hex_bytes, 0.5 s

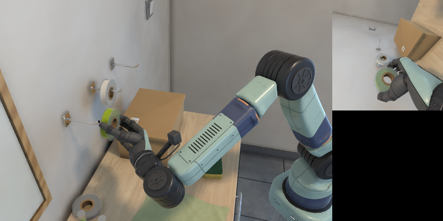R -146 505 603, -84 -32 44, 26 47 84, 84, tips 15 -1 124, 21 97 125, 4 100 126, -13 94 122, -27 91 109. Camera 1658, -1 61 79, 100 1 0

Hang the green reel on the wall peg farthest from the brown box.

6AA814A4480C7F8804480800800800800800800800800800800800800800800800
